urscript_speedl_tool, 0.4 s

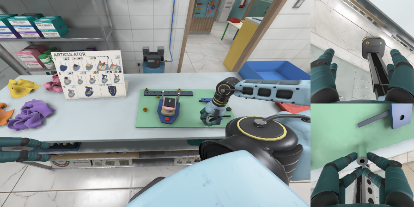R 280 511 305, -5 99 -13, 94 0 -35, 15, tips 19 -16 130, 19 16 131, -19 6 128, -19 -6 127. L -345 299 53, 0 100 0, 84 0 55, 112, tips 19 66 131, 19 -66 131, -19 -66 131, -19 66 131. Base. Head -33 50. Camera 574, 0 76 65, 100 0 0

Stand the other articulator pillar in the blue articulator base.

speedl(in_tool([0.024, -0.177, -0.100, 0.12, 0.00, 0.89]), a=5) # right
rq_move(254) # right
set_thumb([0.000, 0.000, 0.000]) # right
set_index([0.000, 0.000, 0.000]) # right
set_middle([0.000, 0.000, 0.000]) # right
set_ring([0.000, 0.000, 0.000]) # right
speedl(in_tool([-0.001, 0.000, 0.000, 0.00, 0.00, 0.00]), a=5) # left
rq_move(0) # left
set_thumb([0.000, 0.000, 0.000]) # left
set_index([0.000, 0.000, 0.000]) # left
set_middle([0.000, 0.000, 0.000]) # left
set_ring([0.000, 0.000, 0.000]) # left
set_base([0.000, 0.000, 0.000])
set_head([0.00, 0.00])
